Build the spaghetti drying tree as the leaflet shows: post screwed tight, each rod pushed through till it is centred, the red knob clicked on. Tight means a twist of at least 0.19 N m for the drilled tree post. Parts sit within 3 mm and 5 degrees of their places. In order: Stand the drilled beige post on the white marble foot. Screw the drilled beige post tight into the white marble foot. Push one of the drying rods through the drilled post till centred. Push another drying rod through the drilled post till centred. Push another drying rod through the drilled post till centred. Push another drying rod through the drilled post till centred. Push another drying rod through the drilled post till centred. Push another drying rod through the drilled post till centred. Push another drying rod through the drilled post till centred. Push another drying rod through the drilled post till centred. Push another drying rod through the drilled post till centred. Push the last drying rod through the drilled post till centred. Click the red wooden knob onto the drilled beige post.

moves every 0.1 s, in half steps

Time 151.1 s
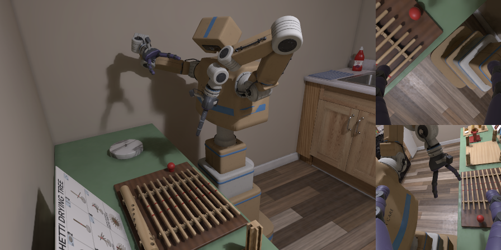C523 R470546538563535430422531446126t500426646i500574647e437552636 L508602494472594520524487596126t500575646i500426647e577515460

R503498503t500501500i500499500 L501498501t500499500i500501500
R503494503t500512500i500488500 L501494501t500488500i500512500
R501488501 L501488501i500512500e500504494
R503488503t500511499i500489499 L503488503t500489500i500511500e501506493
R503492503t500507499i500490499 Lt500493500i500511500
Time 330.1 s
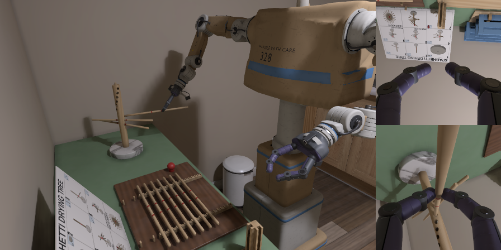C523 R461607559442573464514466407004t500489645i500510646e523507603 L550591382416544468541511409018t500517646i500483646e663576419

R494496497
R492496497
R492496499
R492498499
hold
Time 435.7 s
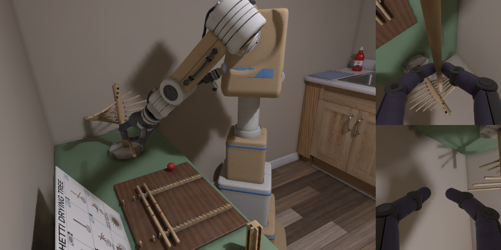C523 R498591607412544516477489403019t500482646i500517647e616577592 L443586437439566545421445473004t500511646i500490647e522502384

L439440569501512504500
L438450577501512506500
L441460581501512506500
L446472588501512504500
L449484594501512504500
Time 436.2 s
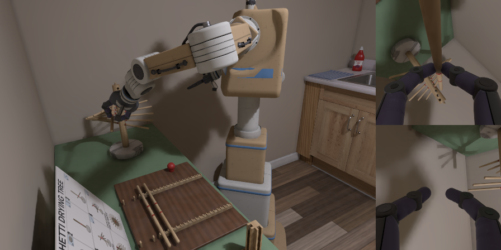C523 R498591607412544516477489403019t500482646i500517647e616577592 L427574457442562553421442482004t500511646i500490647e509515387

L455500595501512506500
L459512598501510506500
L468528593501510506500
L477536586501508504500
L484532575
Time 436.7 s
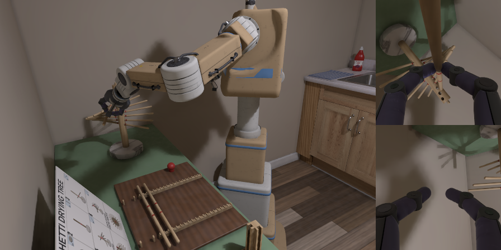C523 R498591608412544516477489403019t500482646i500517647e616577592 L416579481445559559422439489004t500511646i500490647e493533400

L492520561500502502500
L497508538
hold
hold
hold
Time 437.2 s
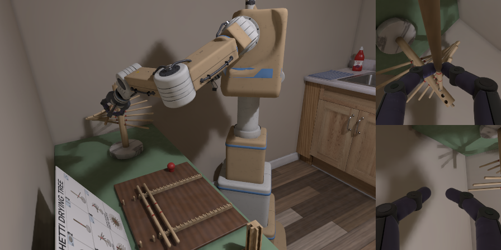C523 R498591608412544516477489403019t500482646i500517647e616577592 L414582490446559560422438489004t500511646i500490647e489537406

hold
hold
L506498501
hold
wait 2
L503496504
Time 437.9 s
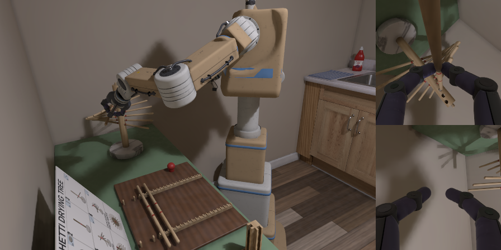C523 R498591608412544516477489403019t500482646i500517647e616577592 L414583490445559560422438489004t500511646i500490647e489537406

L503496508
L505498511
L505498511
L504498513e493496505
L504498513
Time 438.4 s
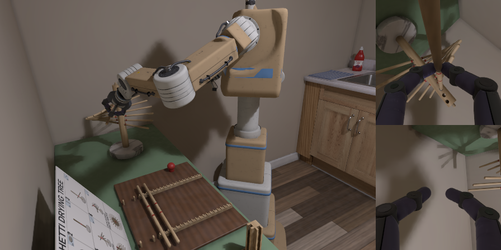C523 R498591608412544516477489403019t500482646i500517647e616577592 L415583492446559560422439489004t500511646i500490647e488537407

L502496512
L502496512
L500496512
L500496512
L503496510
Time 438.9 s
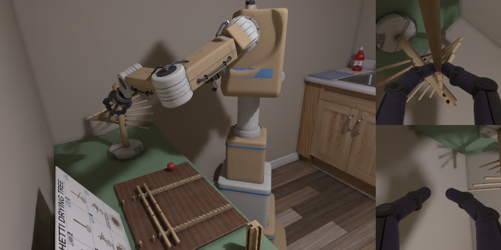C523 R498591608412544516477489403019t500482646i500517647e616576592 L415583495445559560422438489004t500511646i500490647e487538409

L503496510
L503496508
L501496506
hold
hold
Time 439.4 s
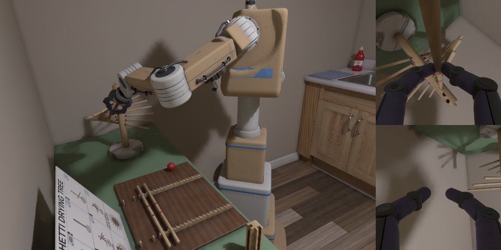C523 R498591608412544516477489403019t500482646i500517647e616576592 L414583497445559560422438489004t500511646i500490647e486538410

hold
L501498510
L497498524500502500500
L493496539
L492496549500504500500
L492494560
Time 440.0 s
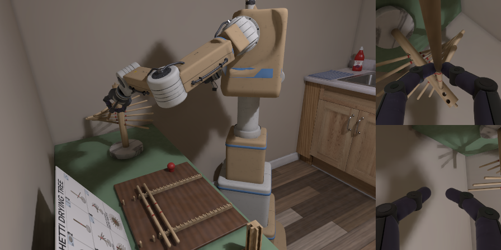C523 R498591608412544516477489403019t500482646i500517647e616577592 L412583504447559561422439491004t500511646i500490647e482540416

L493496566
L493496570
L495496572
L495496572
L495496572
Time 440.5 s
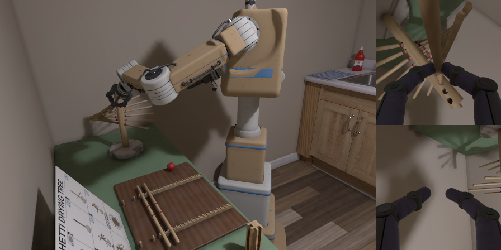C523 R498591608412544516477489403019t500482646i500517647e616576592 L410583522447559561421439491004t500511646i500490647e476543431

L495494568
L496496564
L495496554
L497498540
L500498528t500488495i500519490
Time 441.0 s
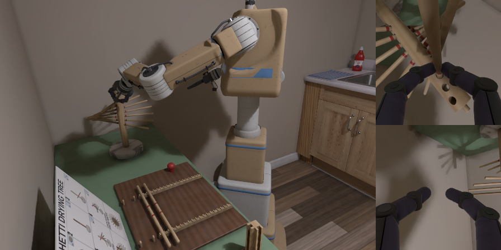C523 R498591608412544516477489403019t500482646i500517647e617576592 L408583537447559561421439491004t500511646i500490647e472543445

L502496518
L501496508
hold
hold
hold
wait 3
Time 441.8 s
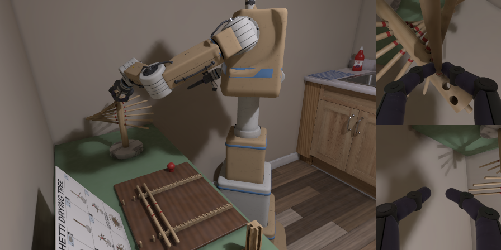C523 R498591608412544516477489403019t500482646i500517647e617576592 L408583540447559561422439491004t500511646i500490647e472543447

hold
Lt500494498i500510496
Lt500499500i500501500
Lt500502500i500498500
Lt500504500i500496500
Lt500507499i500493499
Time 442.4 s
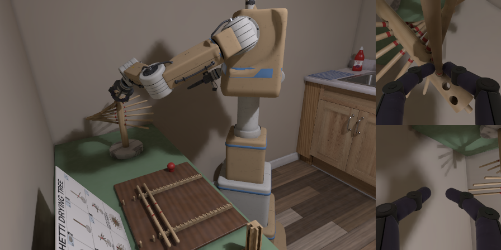C523 R498591608412544516477489403019t500482646i500517647e617576592 L408583540447559561422439491010t500514646i500488647e472543447

Li500493499
L502496498t500503500i500496500
hold
L508490497t500499500
L518478498
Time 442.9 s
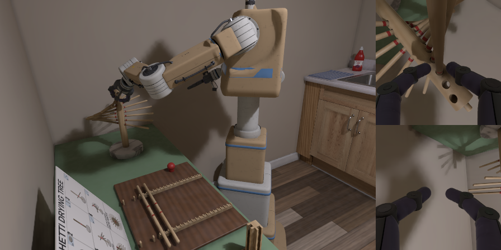C523 R498591608412544516477489403019t500482646i500517647e617576592 L408582539447559561422439491020t500518646i500482647e472543447

L531462494
L542448489
L536454487
L519474492
hold
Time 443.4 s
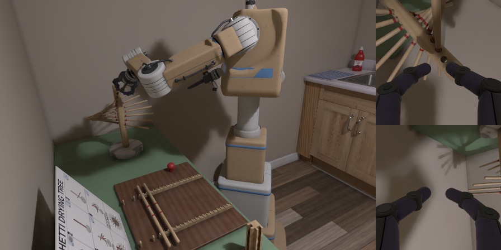C523 R498591608412544516477489403019t500482646i500517647e617576592 L415573537447559561422438491019t500518646i500482647e471541443

hold
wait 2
L504496501
L504496501
hold
hold
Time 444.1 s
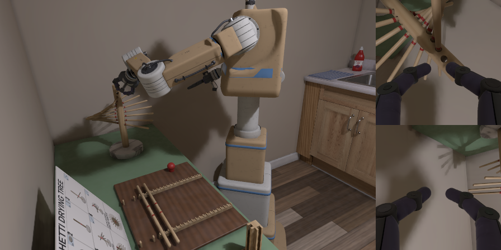C523 R498591608412544516477489403019t500482646i500517647e617576592 L415573538447559561422438491019t500518646i500482647e471540443

L503472464498496500500
L503450428498492498500
L511452403499490496500
L520476396499488496500
L528492393499488496500
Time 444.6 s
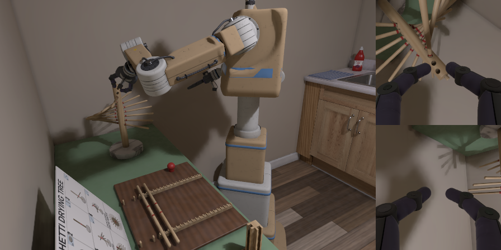C523 R498591608412544516477489403019t500482646i500517647e617576592 L417565520444560557421440486019t500518646i500482647e473536430

L532504395497490494500
L535512398499490494500
L537522398499490496500
L541528402499490496500
L543534405499492496500
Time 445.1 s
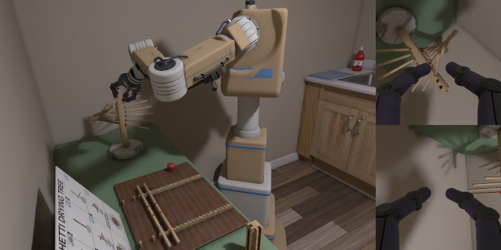C523 R498591608412544516477489403019t500482646i500517647e617576592 L426570493441563550421443479019t500518646i500482647e486533407

L544538409499492496500
L544542413499492496500
L545548415499492496500
L545550417499492496500
L547554421501494496500
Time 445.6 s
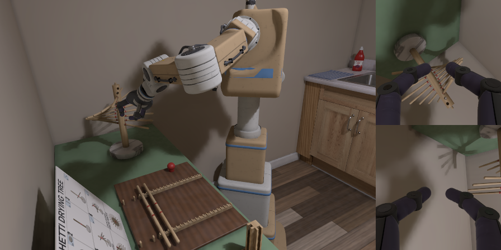C523 R498591607412544516477489403019t500482646i500517647e616577592 L437582470440566545420446474019t500518646i500482647e505523390

L548558422500494498500
L548560422500492498500
L546558425500492498500
L548560428500494498500
L547562432500494498500
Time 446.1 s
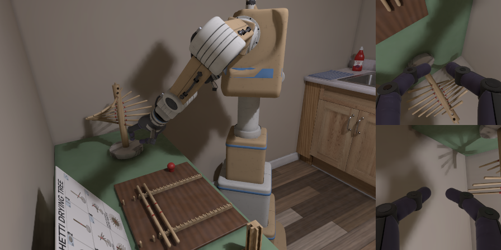C523 R498591607412544516477489403019t500482646i500517647e616577592 L449599449439568541420448469019t500518646i500482647e513512386

L547566430500492498500
L547566433500492500500
L549568436500494500500
L549570436498494498500
L551572436498494498500
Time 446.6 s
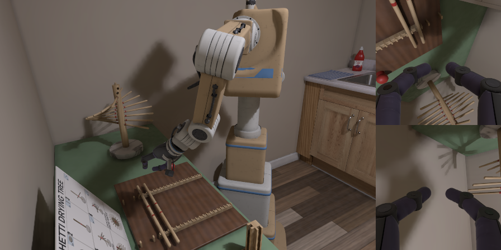C523 R498591607412544516477489403019t500482646i500517647e616577593 L460616433439569538421449465019t500518646i500482647e515518385

L548572440500494498500
L550576442500494498500
L549578446498494498500
L549580448498494498500
L547574452
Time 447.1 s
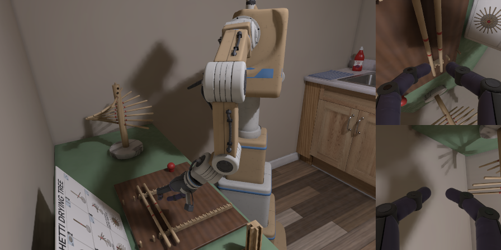C523 R498591607412544516477489403019t500482646i500517647e616577593 L472636417439570536422451462019t500518646i500482647e519534387

L530544472498496500500
L513516490
hold
hold
L500496502500500500500
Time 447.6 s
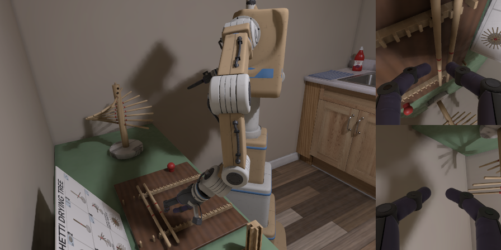C523 R498591607412544516477489403019t500482646i500517647e616577593 L477644411438571534422451460019t500518646i500482647e521540388

hold
L491508507
L476526515
L467532520500498500500e489534519
L472526516e488528519
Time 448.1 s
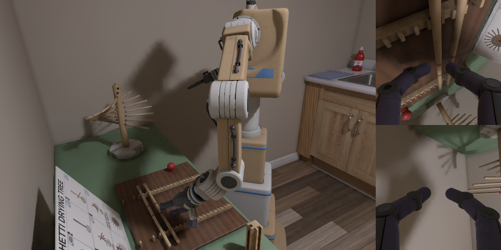C523 R498591607412544516477489403019t500482646i500517647e616577592 L473649414438570534423451460019t500518646i500482647e520545391

L480520514
L485518510
L489512509
L495504505
hold
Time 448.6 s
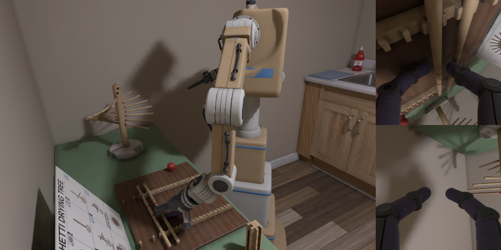C523 R498591607412544516477489403019t500482646i500517647e616576592 L469654416438571534423451459019t500518646i500482647e519549394

hold
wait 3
L500496500
hold
L500498502
hold
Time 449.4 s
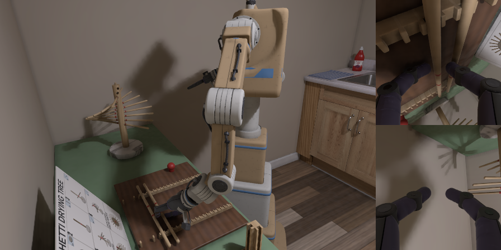C523 R498591607412544516477489403019t500482646i500517647e616576592 L469654416438571534423451459019t500518646i500482647e519549394

hold
L504496502
hold
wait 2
Lt500496500i500505500
hold
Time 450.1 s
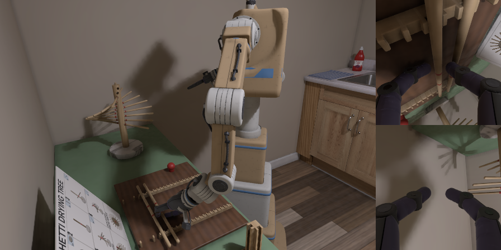C523 R498591607412544516477489403019t500482646i500517647e616576592 L469654416438571534423451459018t500517646i500483647e519549394

L502496502t500496500i500505500
Lt500496500i500506500
Lt500496500i500505500
Lt500496500i500506500
Lt500498499i500505498
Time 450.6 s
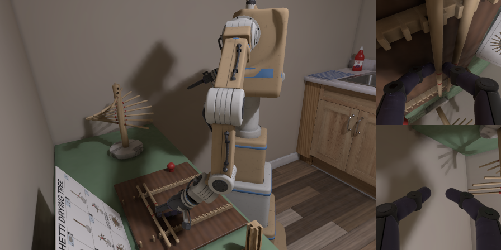C523 R498591607412544516477489403019t500482646i500517647e616576592 L469653416438571534423451459007t500512646i500489648e519549394

Lt500494497i500511494
Lt500489495i500517491
Lt500488494i500517491
Lt500488495i500517492
hold
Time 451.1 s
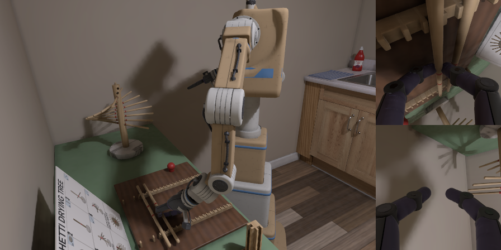C523 R498591607412544516477489403019t500482646i500517647e616576592 L469653416438571534423451459004t500511645i500490646e519549394

hold
L502484500
L500466502
L495444509
L486428514
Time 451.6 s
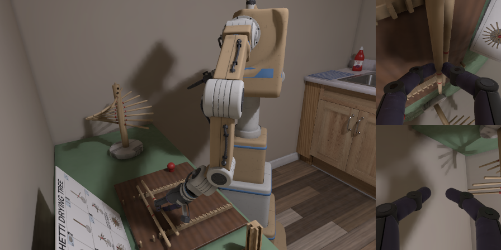C523 R498591607412544516477489403019t500482646i500517647e616576592 L468646417438571533423451459004t500511646i500490646e518543391

L479414523502502498500
L472406529
L467402534
L463400538502502500500
L465404540504502499500
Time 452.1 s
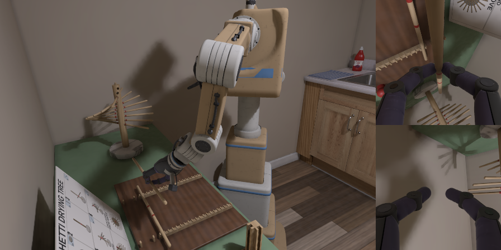C523 R498591607412544516477489403019t500482646i500517647e616576592 L460622425439571534422452459004t500511646i500490646e515522386

L464402542504502499500
L466406544
L466406546504502499500
L466406548
L465406550504504499500
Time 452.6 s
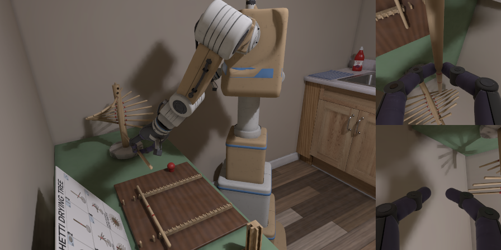C523 R498591607412544516477489403019t500482646i500517647e616576592 L450598437440571537421454459004t500511646i500490646e516505385

L465410552
L463408556504502499500
L464410560504502499500
L466416562504502497500
L465420564504502497500
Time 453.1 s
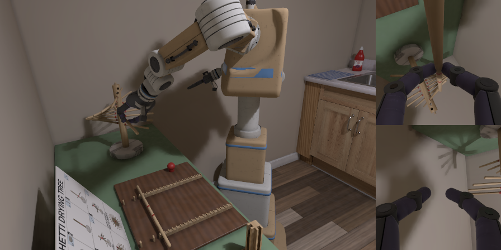C523 R498591608412544516477489403019t500482646i500517647e616576592 L440575452442571541420457459004t500511646i500491646e516501386

L467424568504504497500
L468432575
L469442581504502497500e407626550
L474462589504502497500e396596573
L479482598504504497500e406554574
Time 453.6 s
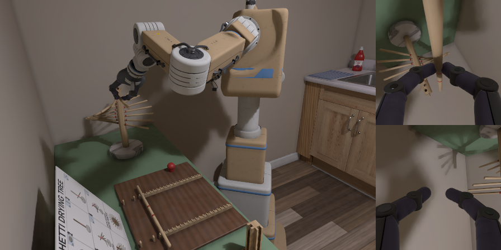C523 R498591607412544516477489403019t500482646i500517647e616577592 L432562472445570546417462459004t500511646i500491646e498526395

L490514595504504497500e431528562
L501538585504504497500e458528547
L511560568504502497500e477540537
L513566554504502499500
L506554547
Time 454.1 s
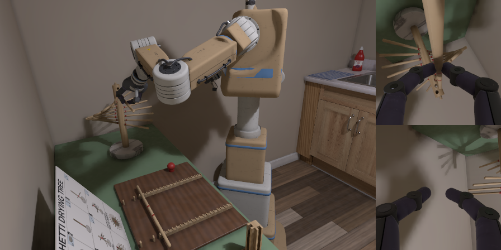C523 R498591608412544516477489403019t500482646i500517647e616577592 L432574491448570550415466460004t500511646i500491646e487535407

L501536542
L499518526
L501504510
hold
hold
